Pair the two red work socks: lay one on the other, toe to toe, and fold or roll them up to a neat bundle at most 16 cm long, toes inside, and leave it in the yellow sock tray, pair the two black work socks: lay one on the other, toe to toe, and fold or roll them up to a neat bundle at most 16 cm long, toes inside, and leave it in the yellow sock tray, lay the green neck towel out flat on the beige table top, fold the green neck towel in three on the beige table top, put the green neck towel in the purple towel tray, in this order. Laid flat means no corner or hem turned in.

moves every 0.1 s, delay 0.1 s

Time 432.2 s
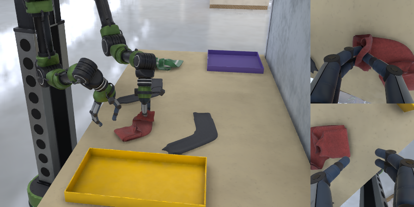C526 R450672569501600501416501446050t500466646i512533646m488533647e385643623 L490681600502596529495529404000t500507644i512493647m488492647e451626679

R483501494 L498512494504500499500t500485492i500514493m500515492
R492500498 Lt500501498i500499497m500500497
Lt500517501i500485499m500485499
L500500501t500521502i500481500m500482499
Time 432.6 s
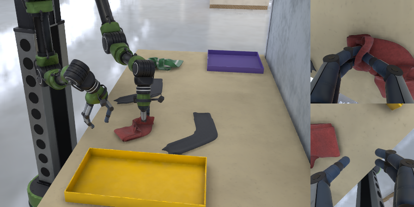C526 R445672566500600501416501446050t500466646i512533646m488533647e384644625 L490685597503594534495534406000t500508643i512491646m488491647e452621673

Lt500522502i500481501m500482500
Lt500510501i500490501m500491500
Lt500502500i500497500
L499499501
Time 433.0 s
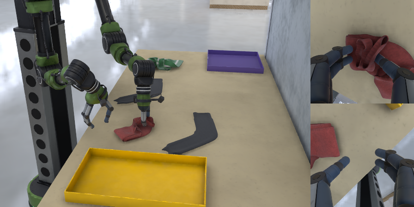C526 R444672566500600501416500446050t500466646i512533646m488533647e384644625 L490685597503594534495534406038t500529645i512473647m488474646e452621673

L499499500496500500500
L498499498489500501500
L498499494481500501500
L497498488473501501500
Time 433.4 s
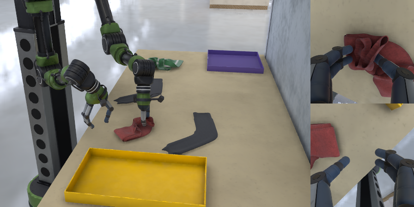C526 R445672566500600501416500446050t500466646i512533646m488533647e384644625 L490685596502596527494527404037t500527645i512473647m488474646e452623674

L496496483470500501500
L496493479472500501500
L496486481480500501500
R501500501 L498478488489500500500
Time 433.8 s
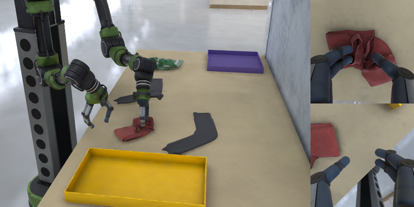C526 R444672566500600501416500446050t500466646i512533646m488533647e384644625 L488684589500600495494495400037t500527645i512473647m488474646e449630685

R504501503 L504471505497500500500
R509501505 L510468525503500500500
R513502508 L518470545506500500500
R517503509 L523472559507500500500
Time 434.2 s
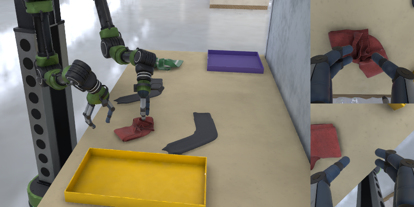C526 R446673567500600501416500446050t500466646i512533646m488533647e384644624 L490675591500600492494492401037t500527645i512473647m488474646e449631687

R520504510 L528477568506500500500
R522504510 L531481571505500500500
R523504510 L534487572504500500500
R524504510 L536492572
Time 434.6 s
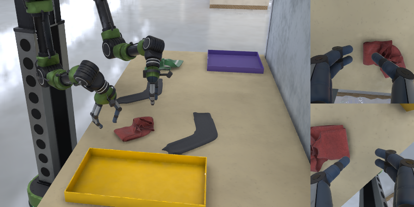C526 R453674570500600500416500446050t500466646i512533646m488533647e385643623 L500667613500600497494497400037t500527645i512473647m488474646e450635696

R525504510 L537496571
R525504509 L537497569
R522503508 L532498560
R517503507 L526498549
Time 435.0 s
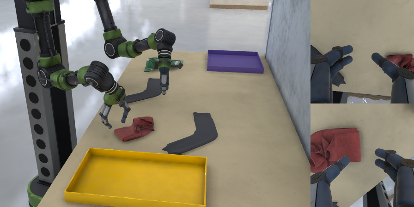C526 R462676572500600501416500446050t500466646i512533646m488533647e388643621 L514666636500600499494499400037t500527645i512473647m488474646e451637706

R511501505 L517499532
L508499517
L502499506
hold
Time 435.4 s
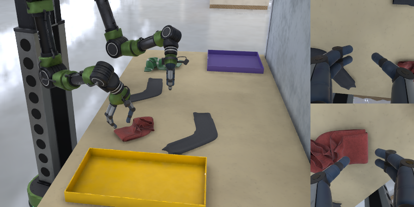C526 R466677574500600500416500446050t500466646i512533646m488533647e389643620 L520665646500600499494499400037t500527645i512473647m488474646e453638710

hold
hold
R498509500
R497519499
R496529499
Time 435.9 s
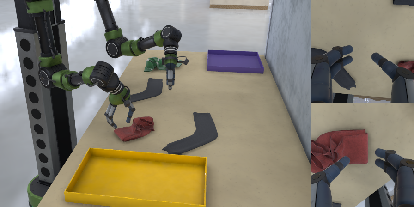C526 R466677574500600500416500446050t500466646i512533646m488533647e389643620 L520665646500600499494499400037t500527645i512473647m488474646e453638710

R496532499
R497528500
R498521500t500504500i500496500m500495500
R500512501t500505500i500495500
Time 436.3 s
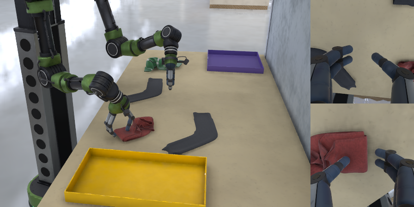C526 R465687573500600501416500446050t500466646i512533646m488533647e388643622 L520665646500600499494499400037t500527645i512473647m488474646e453638710

R501506502t500505500m500495500
R501505503t500505500i500495500m500494500
R502505503t500505500i500495500m500494500
R502505503t500504500i500495500m500494500
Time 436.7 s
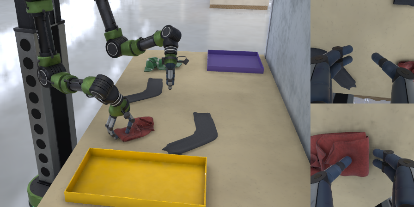C526 R466689574501600501416501446041t500470645i512528646m488527647e387643622 L520665647500600499494499400037t500527645i512473647m488474646e453638710

R502504503499500501500t500504501i500495500m500494500
R502504503t500503501i500495500m500494500
R502504504t500503501i500495500m500494500
R502504504t500503501i500495500m500494500
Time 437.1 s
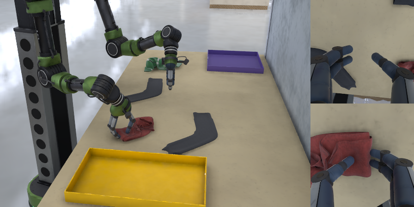C526 R467689574502600500416502446029t500476645i512523646m488520647e388643622 L520665646500600499494499400037t500527645i512473647m488474646e453638710

R502504504t500503501i500495500m500494500
R503504503t500503501i500495500m500494500
R503504503t500503501i500495500m500494500
R502504503t500502501i500495500m500494499
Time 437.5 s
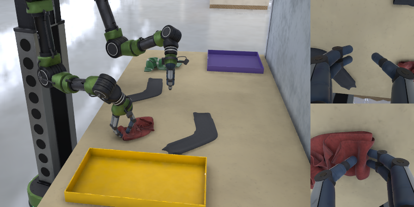C526 R468689575501600500416501446017t500482644i512517647m488514647e388643622 L520665646500600499494499400037t500527645i512473647m488474646e453638710

R502504503t500502501i500495500m500494499
R502504503t500502501i500495500m500494499
R503504504i500494500m500494500
Rt500502502i500494500m500494500
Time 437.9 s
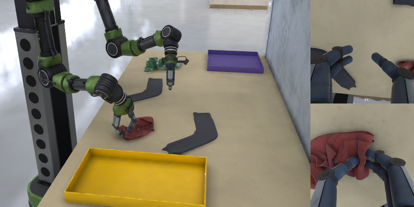C526 R470689576501600500416501446008t500487644i512513647m488509647e388643621 L520665646500600499494499400037t500527645i512473647m488474646e453638710

R502504503i500493499m500493499
Rt500502501i500493499m500492499
Rt500497501i500492499m500497499
Rt500503499i500494497m500492497
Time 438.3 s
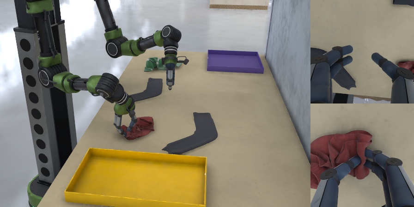C526 R471689577501600500416501446003t500489645i512511648m488508649e389643621 L520665646500600499494499400037t500527645i512473647m488474646e453638710

Rt500512495i500487494m500485493
Rt500520490i500481490m500479489
R499503501t500522489i500480490m500478489
R500498502m500479489
R501491502
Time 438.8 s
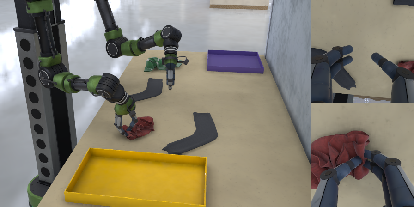C526 R471689577501600500416501446000t500491644i512508647m488506648e389643621 L520665646500600499494499400037t500527645i512473647m488474646e453638710

R504482503
R505474503
R505473504
R504477504
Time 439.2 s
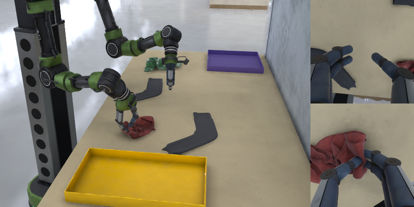C526 R472684577500600500416500446000t500492643i512508647m488506648e390643621 L520665646500600499494499400037t500527645i512473647m488474646e453638710

R503486503
hold
hold
R499499500
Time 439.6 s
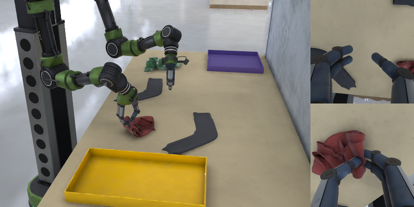C526 R473679578500600500416500446000t500492643i512508647m488506648e391643620 L520665646500600499494499400037t500527645i512473647m488474646e453638710

hold
hold
R502494507500494500500
R506488515500487500500
R513480525498478501500
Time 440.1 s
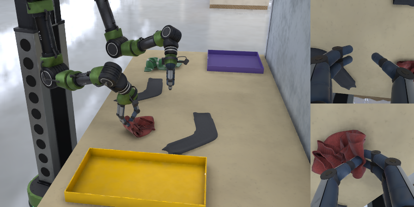C526 R474678579500600500418500443000t500492643i512508647m488506648e391643619 L520665646500600499494499400037t500527645i512473647m488474646e453638710

R518477533496471503500
R524480539492467505500
R527486541489466507500
R527499541486467507500
